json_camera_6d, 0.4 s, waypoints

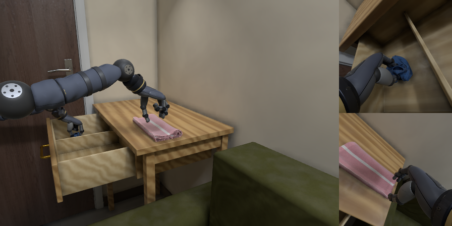R -56 14 858, 8 94 33, 83 -25 50, 46, tips 15 16 124, 24 77 125, 6 78 125, -10 40 66, -21 39 60. L -516 134 1231, -4 97 25, -74 14 -65, 6, tips 13 -38 124, 25 -58 125, 6 -59 125, -10 -42 57, -22 -41 51. Base. Camera 1144, 0 -96 -28
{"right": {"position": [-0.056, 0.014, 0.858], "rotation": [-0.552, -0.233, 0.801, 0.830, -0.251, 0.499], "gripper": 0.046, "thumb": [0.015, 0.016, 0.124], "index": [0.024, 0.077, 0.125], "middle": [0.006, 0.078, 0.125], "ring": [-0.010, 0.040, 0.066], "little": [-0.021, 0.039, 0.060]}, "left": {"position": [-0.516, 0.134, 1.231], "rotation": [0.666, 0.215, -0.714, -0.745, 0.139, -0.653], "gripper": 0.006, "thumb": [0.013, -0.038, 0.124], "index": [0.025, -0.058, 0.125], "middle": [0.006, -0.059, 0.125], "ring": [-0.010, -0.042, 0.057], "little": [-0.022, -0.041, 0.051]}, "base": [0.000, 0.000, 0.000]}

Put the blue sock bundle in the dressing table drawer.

{"right": {"position": [-0.056, 0.015, 0.859], "rotation": [-0.552, -0.233, 0.801, 0.830, -0.251, 0.499], "gripper": 0.046, "thumb": [0.015, 0.016, 0.124], "index": [0.024, 0.077, 0.125], "middle": [0.006, 0.078, 0.125], "ring": [-0.010, 0.041, 0.066], "little": [-0.021, 0.039, 0.060]}, "left": {"position": [-0.516, 0.135, 1.231], "rotation": [0.666, 0.216, -0.714, -0.744, 0.135, -0.654], "gripper": 0.042, "thumb": [0.015, -0.018, 0.124], "index": [0.023, -0.075, 0.125], "middle": [0.006, -0.074, 0.125], "ring": [-0.010, -0.041, 0.064], "little": [-0.022, -0.040, 0.057]}, "base": [0.000, 0.000, 0.000]}
